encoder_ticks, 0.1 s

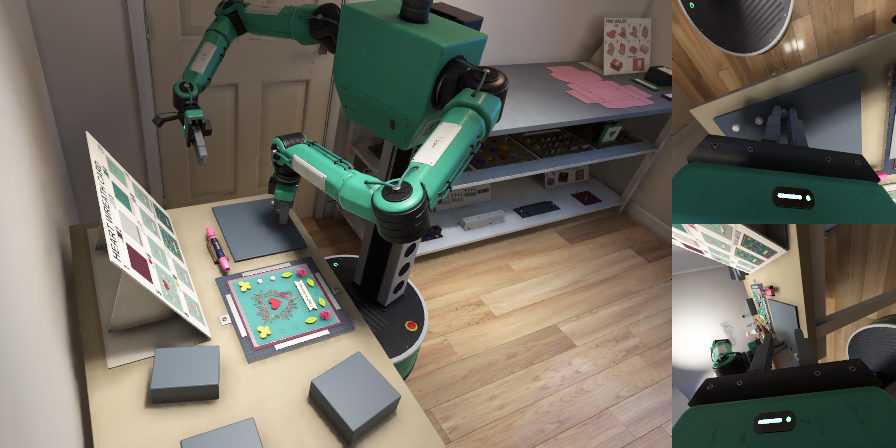R joints 35 79 -63 112 -36 34 1, 487 -282 944, 29 85 -44, -15 -41 -90, 31. L joints 75 17 -102 113 70 -81 -129, 408 -19 873, 0 0 -100, 75 67 0, 10. Torso joints 692. Base. Camera 1092 727 1666, -61 -50 -62, -71 69 14
2442,2942,1334,3325,1642,2430,2056,31,2896,2239,892,3332,2841,1124,579,10,692,0,0,2048

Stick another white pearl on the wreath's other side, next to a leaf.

2442,2942,1334,3325,1642,2430,2055,31,2899,2238,895,3334,2845,1121,581,9,692,0,0,2048
